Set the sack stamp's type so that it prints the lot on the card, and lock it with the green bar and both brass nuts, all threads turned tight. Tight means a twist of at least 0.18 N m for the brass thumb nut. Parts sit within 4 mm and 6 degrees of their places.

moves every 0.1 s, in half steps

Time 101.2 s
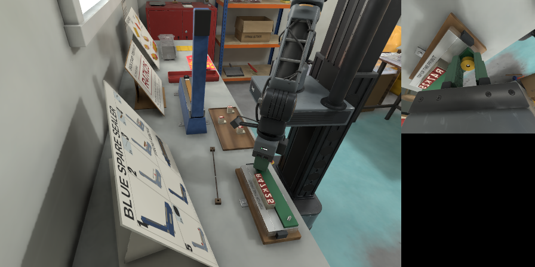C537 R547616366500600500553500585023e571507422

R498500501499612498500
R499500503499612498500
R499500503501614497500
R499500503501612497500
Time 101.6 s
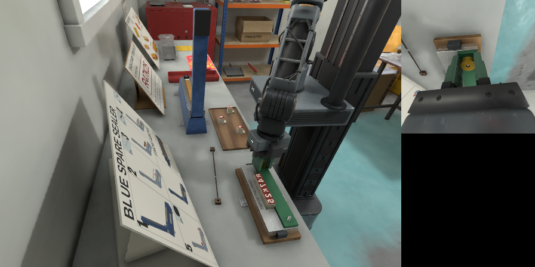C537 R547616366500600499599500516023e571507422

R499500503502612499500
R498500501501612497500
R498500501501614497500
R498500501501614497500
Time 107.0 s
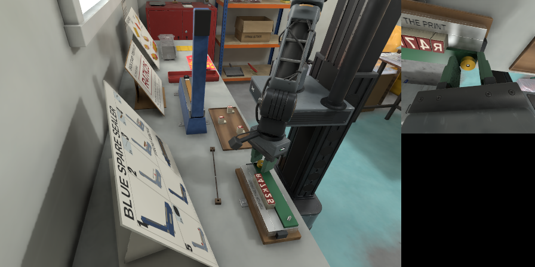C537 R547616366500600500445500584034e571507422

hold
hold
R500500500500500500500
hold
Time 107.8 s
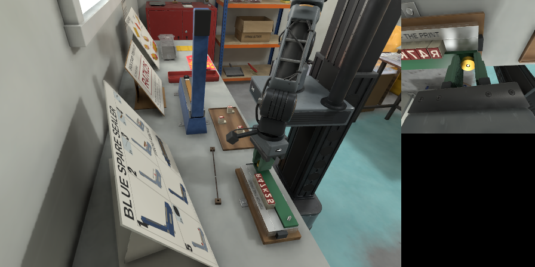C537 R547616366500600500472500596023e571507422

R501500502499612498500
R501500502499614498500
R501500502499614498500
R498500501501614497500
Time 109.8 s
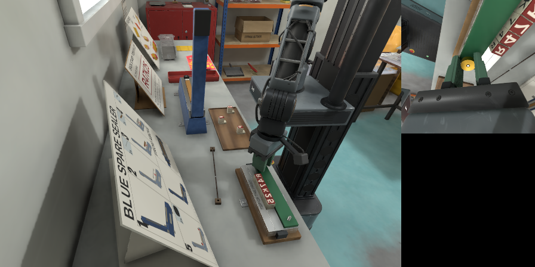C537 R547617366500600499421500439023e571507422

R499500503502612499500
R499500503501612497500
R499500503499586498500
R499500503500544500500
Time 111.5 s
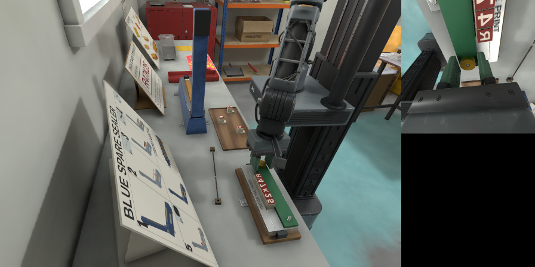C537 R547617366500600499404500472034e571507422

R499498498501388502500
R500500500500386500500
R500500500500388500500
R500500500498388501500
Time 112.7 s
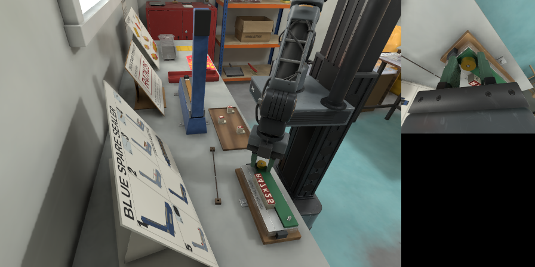C537 R547617366500600499591500459034e571507422

R500500500500390500500
R500500500501390502500
R500498500501386502500
R500500500500388500500
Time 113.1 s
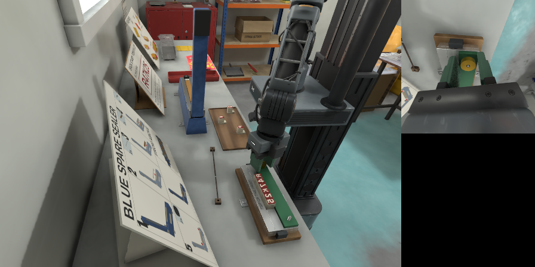C537 R547617366500600500586500551034e571507421

R500500500498390501500
R500500500499390503500
R500500500501388502500
R500500500500388500500
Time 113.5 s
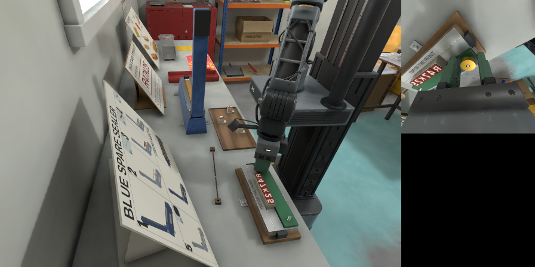C537 R547617366500600500520500598034e571507421

R498500501500388500500
R499498503498388501500
R500500500498412501466
R500500500500460500500
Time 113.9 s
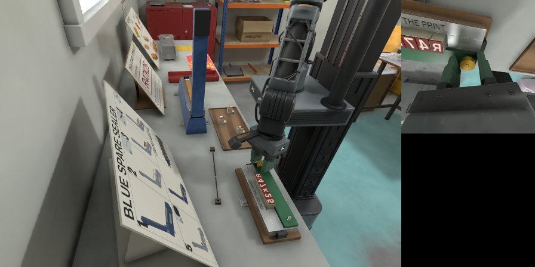C537 R547617366500600499450501587034e571507422

hold
R500500500500500500500
hold
hold
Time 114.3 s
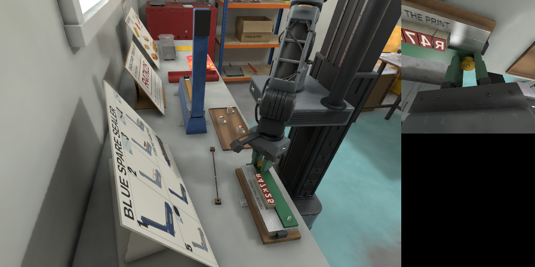C537 R547617366500600500442501581024e571507422

hold
hold
R499500503500524500500
R499500503500568500500
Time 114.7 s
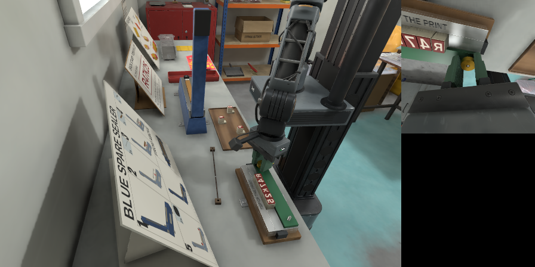C537 R547617366500600499453501588023e571507422

R499500503500600500500
R501500502502610499500
R501500502501612497500
R501500502499612498500
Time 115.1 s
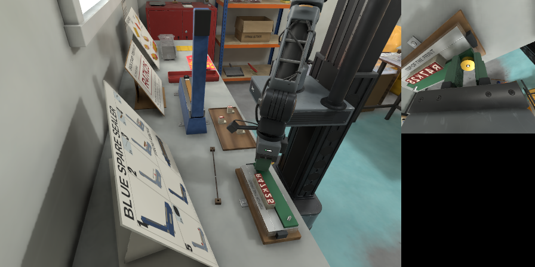C537 R547617366500600500533500594023e571507422

R498500501499610498500
R498500501501610497500
R498500501501608497500
R498500501500610500500
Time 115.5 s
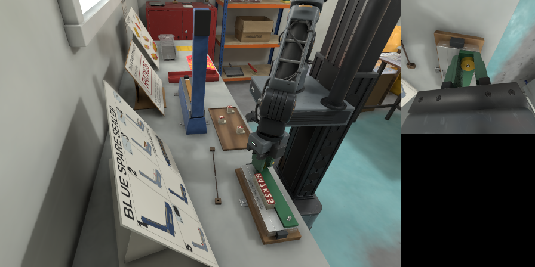C537 R547617366500600500592500539023e571507421

R498500501500610500500
R498500501501610497500
R498500501501610497500
R498500501499610498500
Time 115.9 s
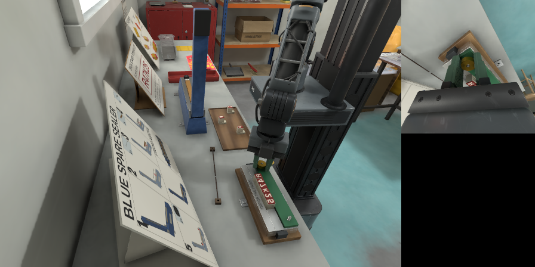C537 R547617366500600500591500459023e571507421

R498500501499610498500
R498500501499610498500
R498500501499610498500
R498500501499608498500
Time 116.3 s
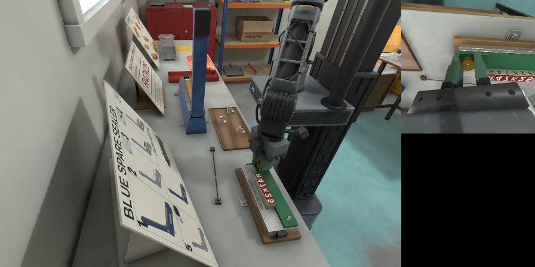C537 R547617366499600500532500405023e571507421

R498500501499610498500
R498500501499612498500
R498500501499612498500
R498500501499610498500
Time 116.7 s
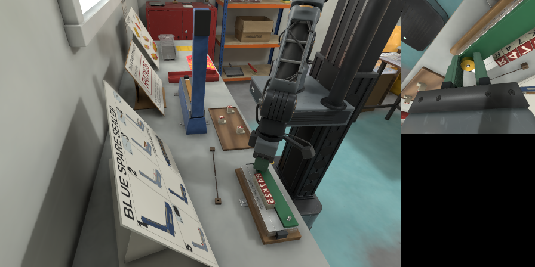C537 R547617366500600500451500413023e571507421

R498500501499592498500
R498500501499564498500
R498500501500536500500
R498500501500518500500
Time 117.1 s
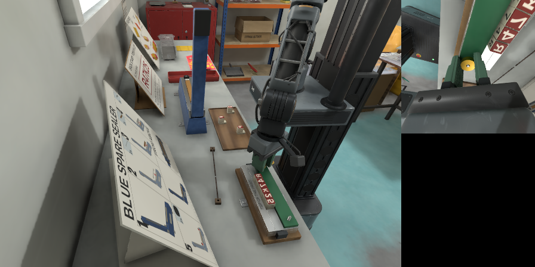C537 R547617366500600500420500440023e571507421

hold
hold
R498500501500500500515
hold
hold
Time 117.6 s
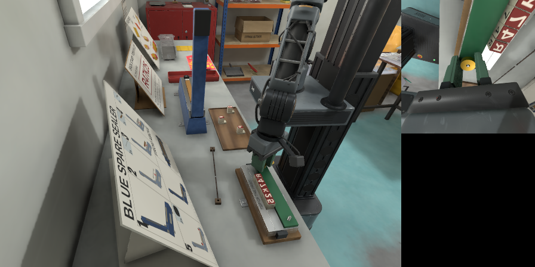C537 R547617366500600500419500441030e571507421

hold
hold
hold
R500496500500500500506
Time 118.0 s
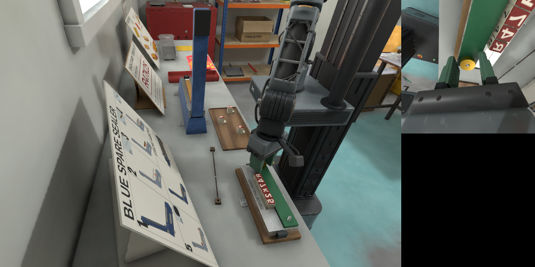C537 R547617366500600500419500441043e571507421

R501482502
R501464504
R494448523498492501500
R488444547499484503500
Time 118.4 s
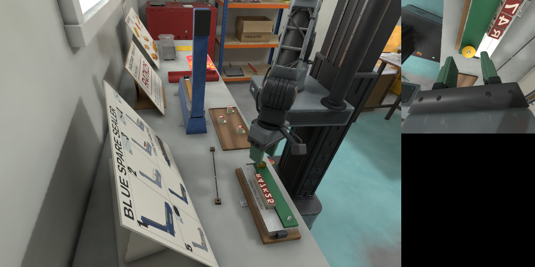C537 R546608369499600499422499438044e572503426

R480458574499476503500
R475478592498468504500
R472488601499462506500
R472490604500458507500
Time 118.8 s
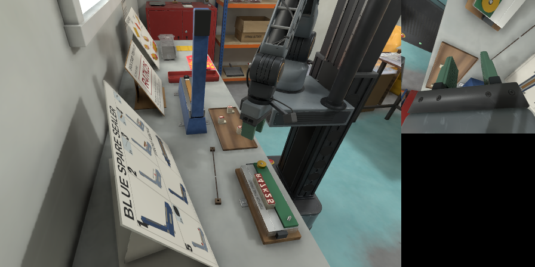C537 R541603389496600497440496420044e573494440

R473492603500454507500
R472492601500452507500
R472492601501450509500
R472490601502450511500
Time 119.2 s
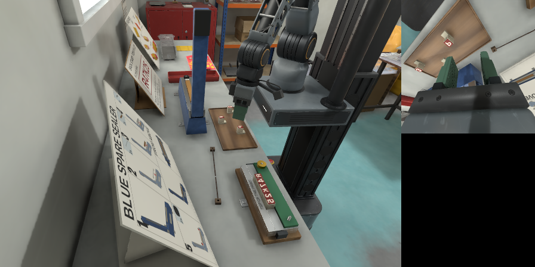C537 R534601412492600494473493404044e576488453

R472490601502450511500
R470492602502450511500
R461492599505450511500
R451490591505452511500
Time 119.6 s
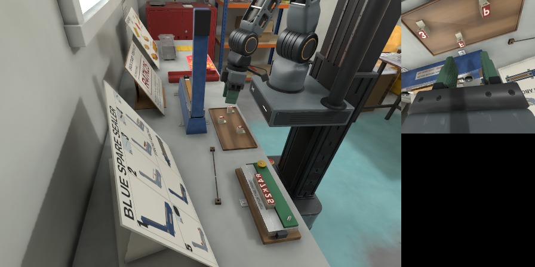C537 R528600431488599492506493400044e580485464

R439490580504454509500
R426490569505458511500
R410494542507462510500
R399496511506466508500
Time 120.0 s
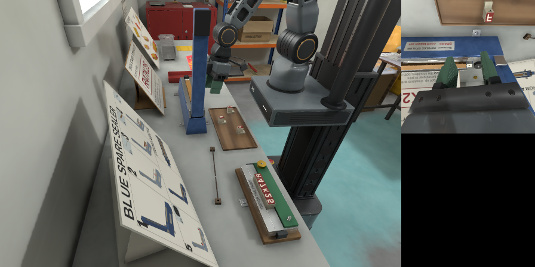C537 R510597445484598490541497409044e575486467

R391498489504474507500
R395502477503484505500
R397506469
R396512464
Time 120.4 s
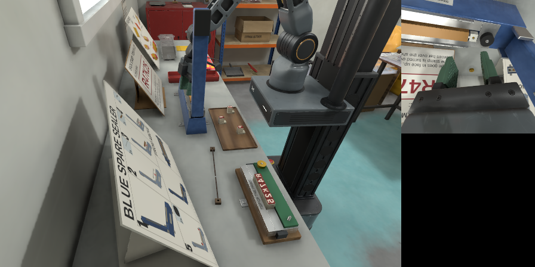C537 R488598440483598490550500414044e559492463

R399516462498500501500
R401520458
R404524454
R405526453
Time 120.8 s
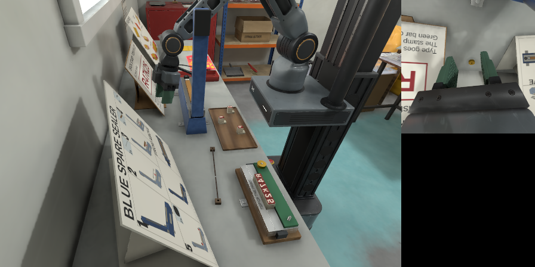C537 R467603431483598489550499414044e543503458

R407528452
R407530452
R406532450
R410532453
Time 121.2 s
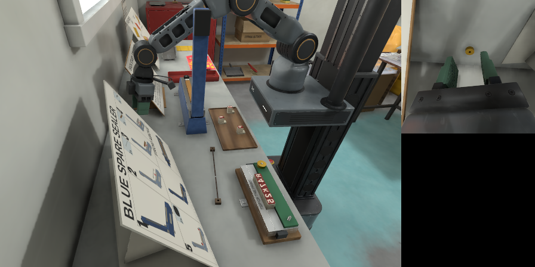C537 R447609421483598489550500414044e530521452

R423542458
R441554467
R468552481
R487542492
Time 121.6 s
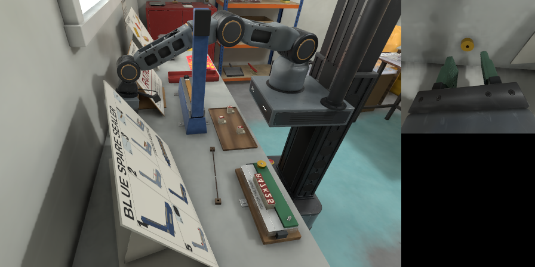C537 R436619415483598490550500414044e522544448

R498522497
hold
hold
R500500500
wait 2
R500502500
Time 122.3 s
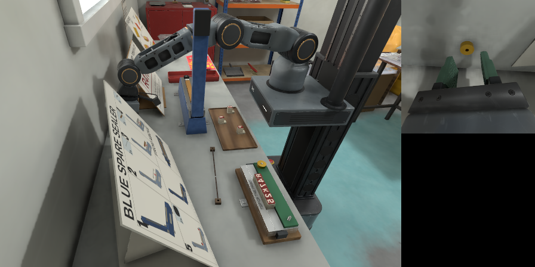C537 R436621415482598489550500414044e521546447

hold
R500502500
hold
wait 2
R500508500
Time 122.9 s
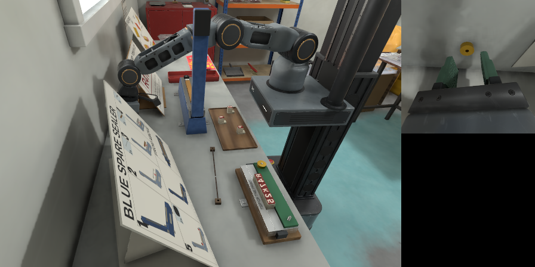C537 R436621415482598489550500414044e521546447

R501516502
R501522502
R500522500
R502520499
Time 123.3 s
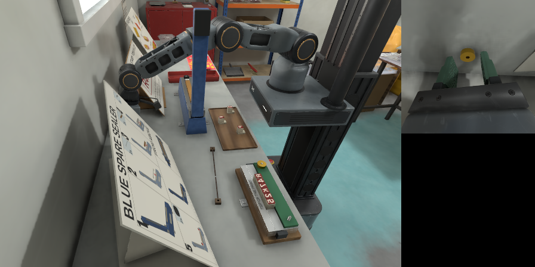C537 R436625415482598489550500414044e521548447

R502514499
hold
R500502500
R500500500500500500460
R500500500500500500460
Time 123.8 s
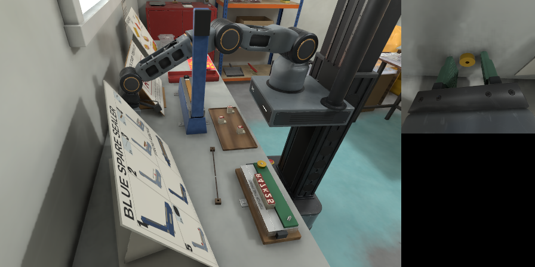C537 R437627415482598489550500414044e521549447

R498500501500500500460
hold
R501500502500500500460
hold
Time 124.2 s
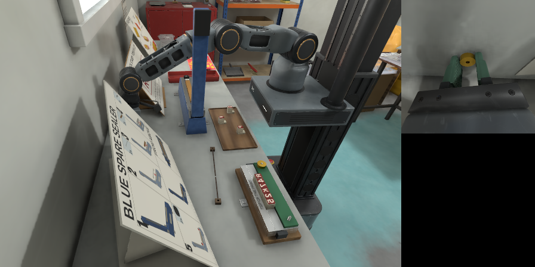C537 R437627415482598489550500414024e520549447

hold
hold
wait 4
R500482500
R503460501
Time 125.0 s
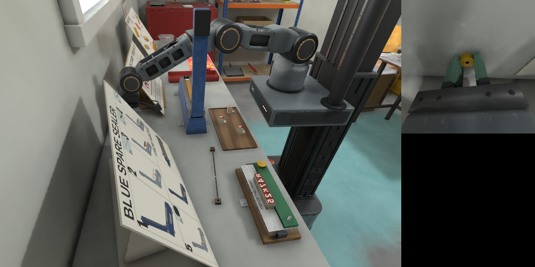C537 R437626415482598489550500414023e521548447

R513434505
R530424516
R554430529
R577448539
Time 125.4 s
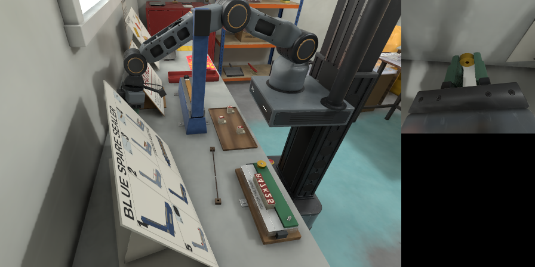C537 R441613417481598489550500414023e526530450

R592460546
R597468547
R597472547
R597472547
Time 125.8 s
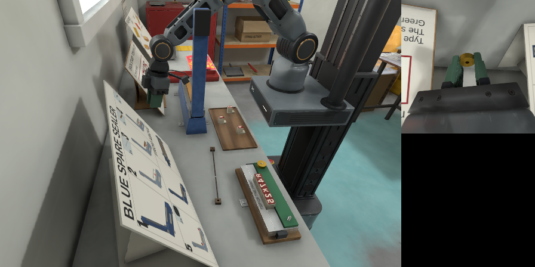C537 R463604428481598489550500414023e539508456

R597474547
R598478545
R600482541
R604484538
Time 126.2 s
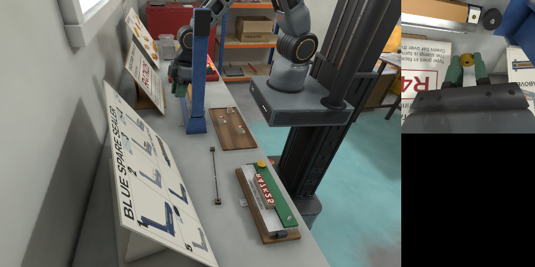C537 R484599438481598489550500414023e555494462

R606490535
R606496532502498499500
R608502521502494499500
R604504504503488498500
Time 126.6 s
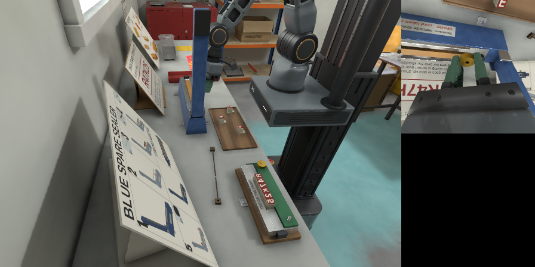C537 R508598445482598489552500415023e572487467

R591506470505480497500
R578508440505470497500
R566508419504462495500
R555506407504458495500
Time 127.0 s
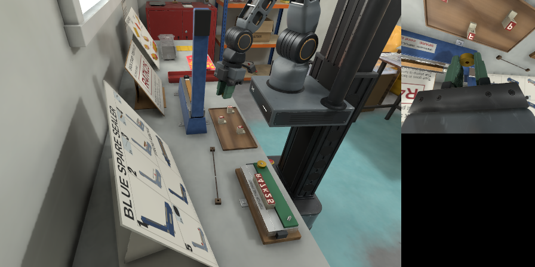C537 R525599434486598489568502427023e580485466

R543508396505452497500
R532508391505448497500
R527506390504446495500
R525506391501446494500
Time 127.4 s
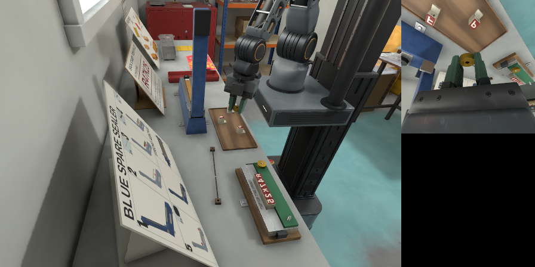C537 R533601412492599490590503457023e576487456

R526508388501444494500
R525508391502442496500
R527506390501440497500
R527506387498440497500
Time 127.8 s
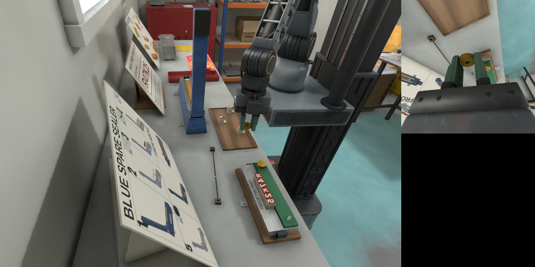C537 R538602391499599490600501493023e573492443

R526508388497442495500
R526508388497440495500
R527508390495442496500
R527506390493446497500
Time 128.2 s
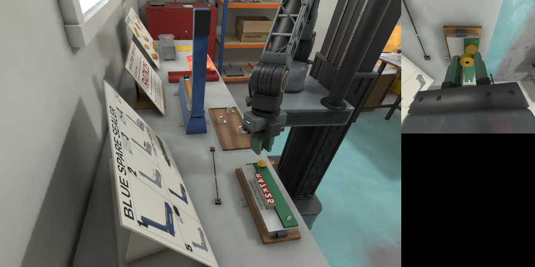C537 R545603365508599489591498541023e571501429

R527506390493448497500
R527508390493452497500
R527508390493456497500
R525508391493460497500
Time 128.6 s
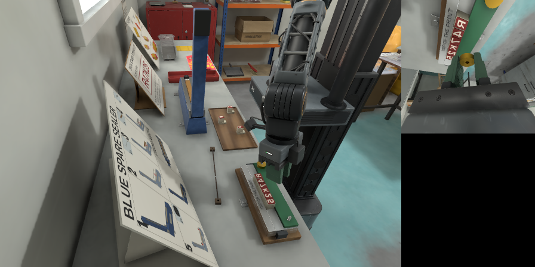C537 R550605345513599489573498568023e571514416

R524514399493466497500
R521520413493474497500
R514528442494484499500
R507532471497492499500
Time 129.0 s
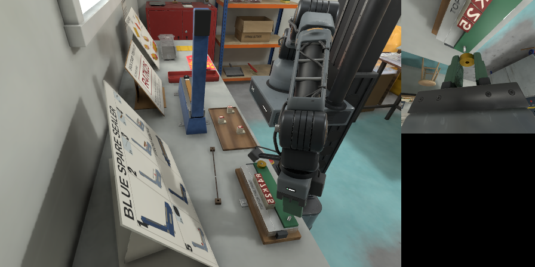C537 R555609324517598489555500583023e571530405

R502522489
R501508497
hold
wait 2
R500502500
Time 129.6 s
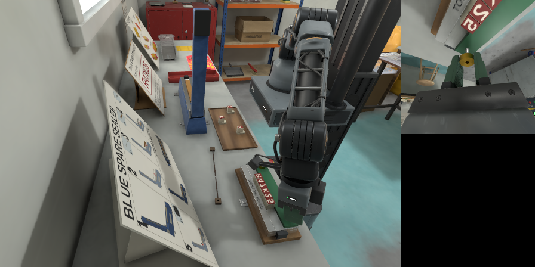C537 R556611323518598488554500584023e571533404

R501506502
R501508502
R501508502
R500508500
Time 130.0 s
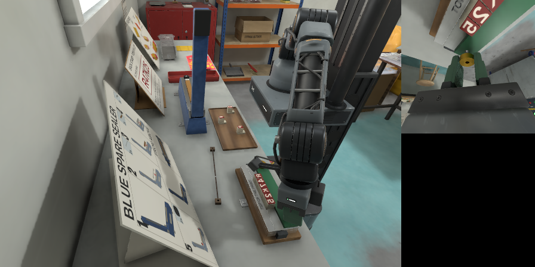C537 R556613323517598488554500584023e571533404

R500510500
R500512500
R500500500
hold
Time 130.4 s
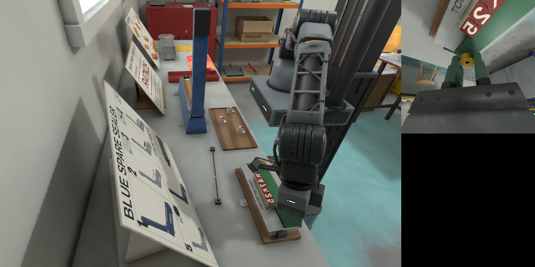C537 R556614322518598488554500584023e571534404

hold
hold
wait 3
R498498501
R500496500
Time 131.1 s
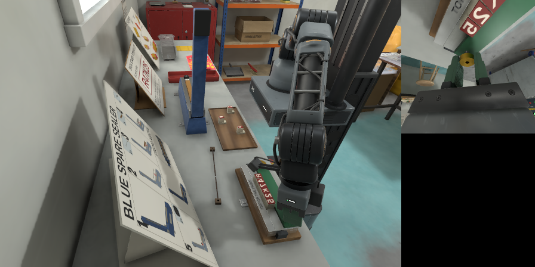C537 R556613323518598489554500584023e571534404

R500498500500498500500
R502500499
R502502499
R500504500
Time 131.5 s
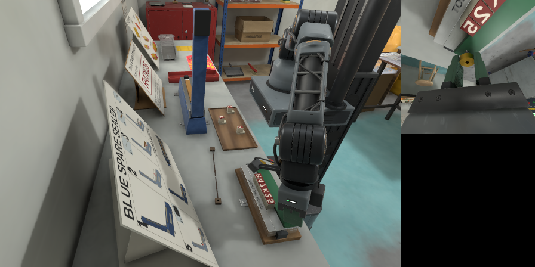C537 R556613322518598489554500584023e571534403

R500508500
R500510500
R500508500
R500506500
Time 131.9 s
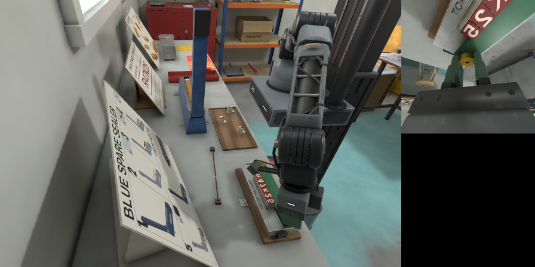C537 R556615322518598489554500584023e571535403

hold
hold
R498502501500500500511
hold
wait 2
